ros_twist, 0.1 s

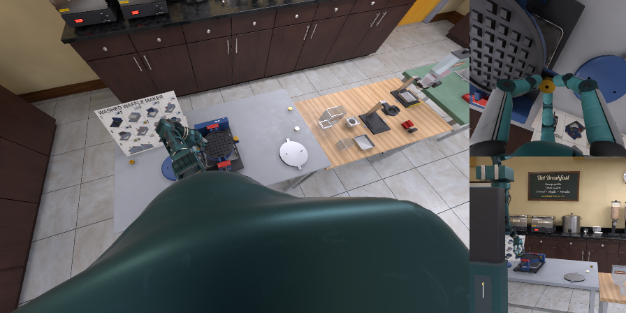R 550 48 132, 1 -12 -99, 9 99 -12, 21, tips 0 -20 152, 16 9 150, -16 9 151. Base. Camera 89 -18 904, 41 -13 -90, -30 -95 0

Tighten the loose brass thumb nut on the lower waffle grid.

twist: {linear: {x: 0.000, y: 0.000, z: 0.000}, angular: {x: 0.17, y: -0.44, z: -2.07}}
gripper: {position: 0.006}
thumb: {thumb_x: 0.000, thumb_y: 0.000, thumb_z: 0.000}
index: {index_x: 0.000, index_y: 0.000, index_z: 0.000}
middle: {middle_x: 0.000, middle_y: 0.000, middle_z: 0.000}
cmd_vel: {linear: {x: 0.000, y: 0.000}, angular: {z: 0.00}}
